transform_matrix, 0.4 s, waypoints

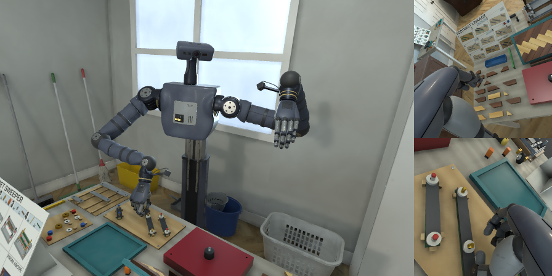R 409 -70 44, -10 4 -99, 99 4 -10, 15, tips 17 26 107, 17 68 107, 7 43 74, -10 41 63, -22 40 58. L 408 454 470, 0 0 -100, -100 0 0, 96, tips 15 12 123, 21 -106 124, 4 -106 125, -13 -107 122, -28 -104 102. Base. Camera 1260 415 718, -92 -24 -30, -27 96 6
right matrix: -0.035 0.994 -0.099 0.409 0.999 0.039 0.036 -0.070 0.040 -0.098 -0.994 0.044; gripper: 0.015; thumb: 0.017 0.026 0.107; index: 0.017 0.068 0.107; middle: 0.007 0.043 0.074; ring: -0.010 0.041 0.063; little: -0.022 0.040 0.058
left matrix: 0.000 -1.000 0.000 0.408 -1.000 0.000 -0.001 0.454 0.001 0.000 -1.000 0.470; gripper: 0.096; thumb: 0.015 0.012 0.123; index: 0.021 -0.106 0.124; middle: 0.004 -0.106 0.125; ring: -0.013 -0.107 0.122; little: -0.028 -0.104 0.102
base: 0.000 0.000 0.000

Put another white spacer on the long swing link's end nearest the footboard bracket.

right matrix: -0.168 0.984 -0.056 0.494 0.986 0.169 0.009 -0.195 0.018 -0.054 -0.998 0.051; ring: -0.010 0.040 0.066; little: -0.021 0.039 0.060
left matrix: 0.000 -1.000 0.000 0.408 -1.000 0.000 0.000 0.454 0.000 0.000 -1.000 0.470
